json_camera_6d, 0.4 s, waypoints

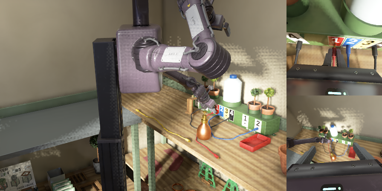R 302 -272 1211, 44 22 87, 84 24 -49, 110. L 463 103 1884, 56 63 55, 52 26 -82, 12. Base. Camera 758, -4 -95 -32
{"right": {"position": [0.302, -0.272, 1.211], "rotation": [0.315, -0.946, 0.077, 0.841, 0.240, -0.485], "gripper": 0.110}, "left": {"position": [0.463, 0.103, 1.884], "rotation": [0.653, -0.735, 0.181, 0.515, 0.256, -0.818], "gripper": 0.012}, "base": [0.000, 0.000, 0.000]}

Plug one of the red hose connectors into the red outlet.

{"right": {"position": [0.302, -0.272, 1.211], "rotation": [0.314, -0.946, 0.076, 0.841, 0.241, -0.485], "gripper": 0.110}, "left": {"position": [0.475, 0.096, 1.890], "rotation": [0.639, -0.748, 0.178, 0.519, 0.249, -0.818], "gripper": 0.000}, "base": [0.000, 0.000, 0.000]}
